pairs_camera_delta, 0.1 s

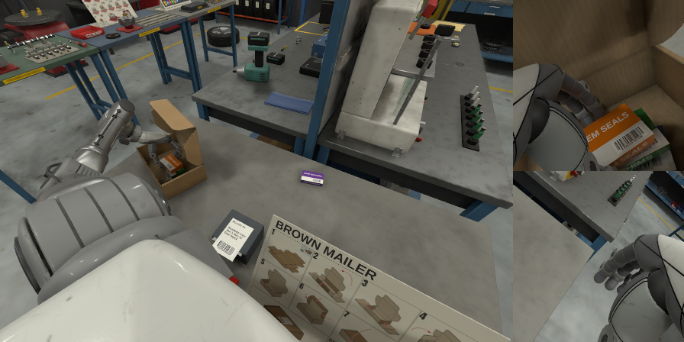R 583 256 300, 0 68 73, 43 -66 61, 79, tips 11 3 134, 25 98 135, 6 99 135, -11 100 131. L -349 -42 920, 22 80 56, -82 46 -35, 54, tips 13 -14 134, 25 -86 136, 6 -82 136, -11 -79 131. Base. Head 48 47. Camera 700, 0 -68 -73

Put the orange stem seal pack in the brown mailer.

R: position x=+0 y=+0 z=+0 rotation rx=+0.1 ry=+0.0 rz=+0.0 grip=+1 thumb thumb_x=+0 thumb_y=+0 thumb_z=+0 ring ring_x=+0 ring_y=+0 ring_z=+0 | L: position x=-1 y=-6 z=-9 rotation rx=+0.0 ry=+0.1 rz=-0.1 grip=-1 thumb thumb_x=+0 thumb_y=-1 thumb_z=+0 index index_x=+0 index_y=-1 index_z=+0 middle middle_x=+0 middle_y=+0 middle_z=+0 ring ring_x=+0 ring_y=-2 ring_z=+0 | base forward=+0 left=+0 turn_left=+0.0 | head pan=-0.2 tilt=+0.0
